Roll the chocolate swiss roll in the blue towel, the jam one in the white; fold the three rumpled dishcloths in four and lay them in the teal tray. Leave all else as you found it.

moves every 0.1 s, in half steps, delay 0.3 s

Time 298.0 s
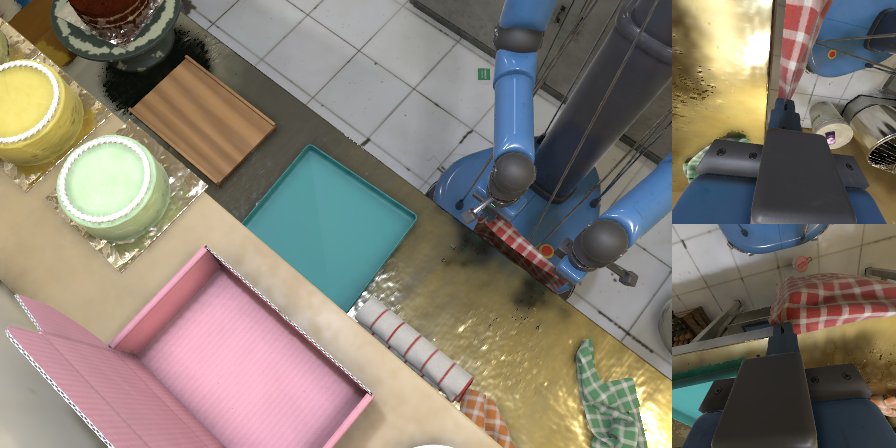C570 R572802357501600500572500431002e585748437 L608802323500600500569499572002e671748373

R466500462 L464500462
R464496462 L466498464
R466494464 L466494464
R466492464 L466492464
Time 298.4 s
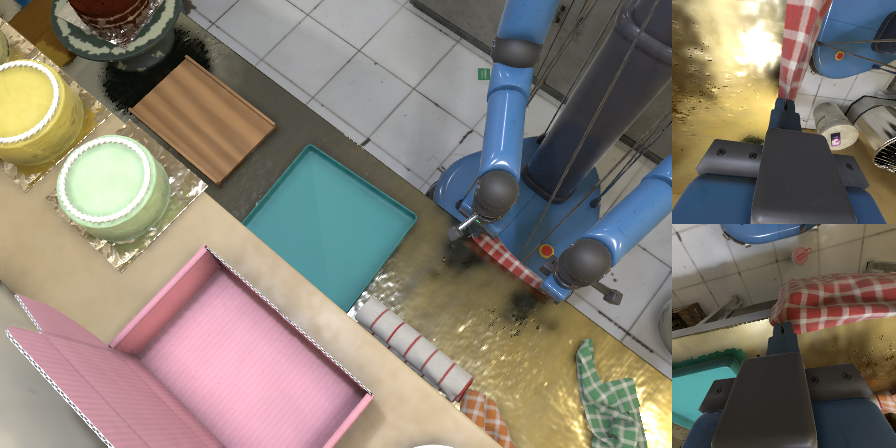C570 R565803349501600500572499431002e583747428 L600803315500600500569499572002e662749367

R466490464 L466490464
R466488466 L466488464
R468486466 L468486466
R470484466 L468484466
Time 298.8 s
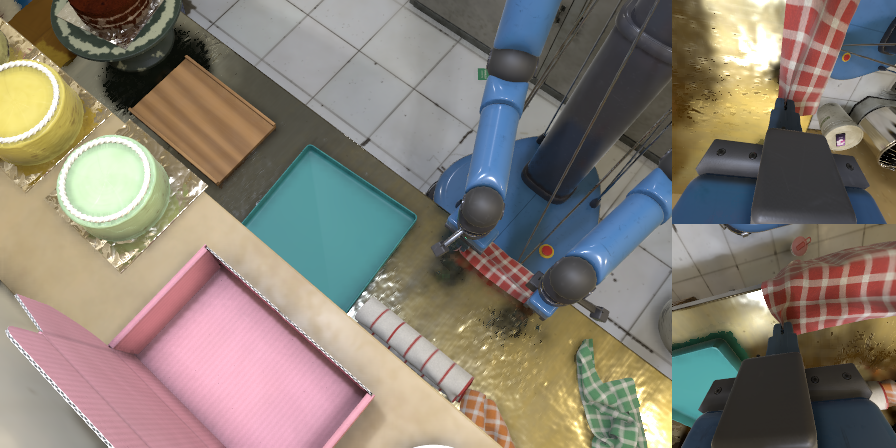C570 R557802341501600500572499431002e579745419 L592802307500600500569499572002e654748359

R468480466 L470480466
R468476468 L470476468
R470474468 L470474468
R470474468 L470474468
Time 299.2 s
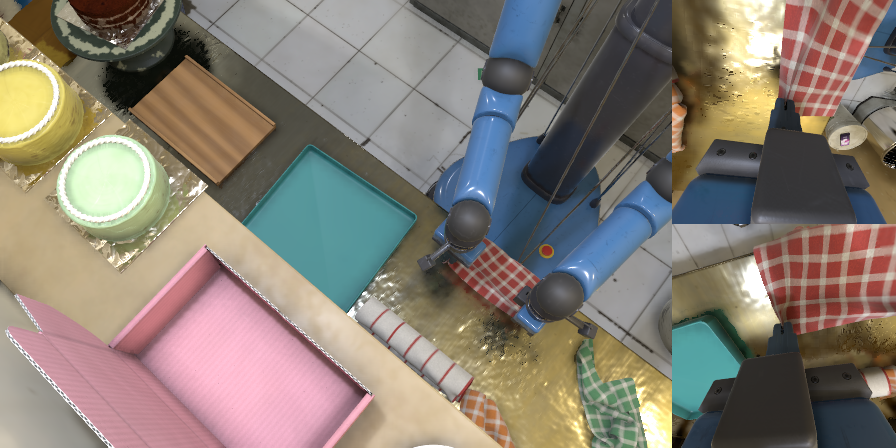C570 R550799333501600500572500431002e575742410 L585799299500600500569499572002e646746352

R470474468500500502500 L470474468498500502500
R470474468498498504500 L468474468
R470474468496498504500 L470474468496500504500
R470474468496500504500 L470474468496500504500
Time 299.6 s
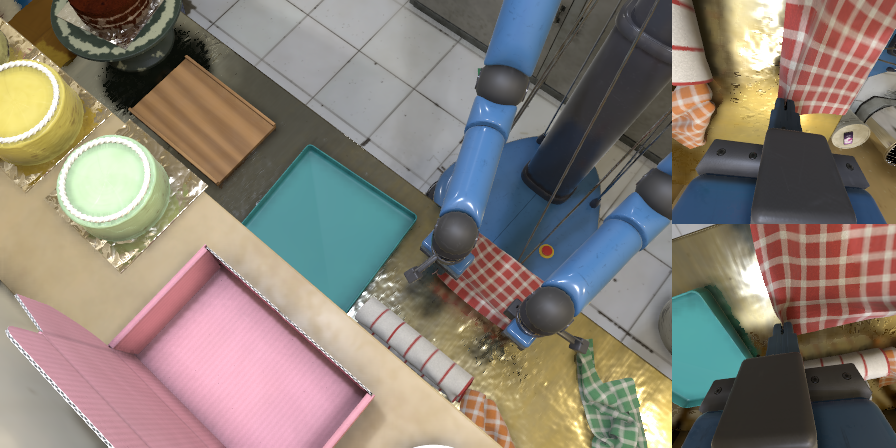C570 R542794326501600500572500431002e571738402 L578794292500600500569500572002e639742345

R470474468496500504500 L470474470496500504500
R472476470496500504500 L472476472496500504500
R476478474496500502500 L476478474
R482482480498500502500 L482482480498500502500
